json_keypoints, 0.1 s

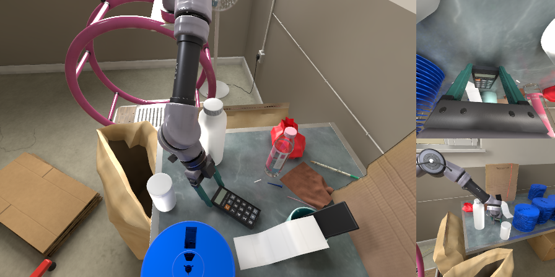R 295 -890 30, 36 -27 -89, 60 80 0, 62. Camera 241 -1158 623, 7 63 -77, 100 -10 1
{"arm": {"points": [251.6, -857.1, 136.7, 270.8, -922.7, 29.9, 320.0, -857.2, 29.9]}}

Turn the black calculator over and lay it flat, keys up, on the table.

{"arm": {"points": [251.9, -857.3, 124.9, 270.3, -921.5, 17.4, 318.8, -857.1, 17.4]}}
